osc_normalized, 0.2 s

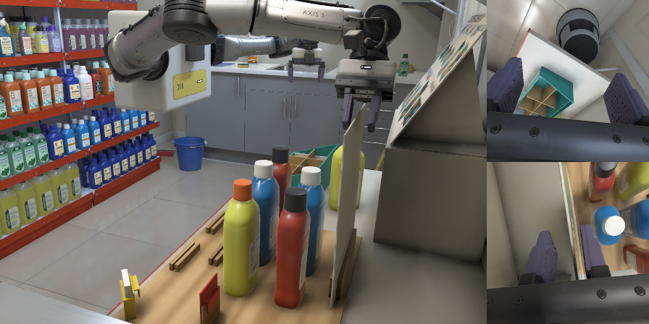R 643 -422 302, 1 -58 -82, -100 0 -1, 30. L 369 320 268, 0 0 -100, 91 42 0, 94. Camera 716 -1134 461, -35 88 -32, 93 37 2

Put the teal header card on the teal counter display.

[0.001, 0.000, -0.005, 0.002, 0.007, 0.000, 1.00, 0.000, 0.000, 0.000, 0.000, 0.000, 0.000, -1.00]
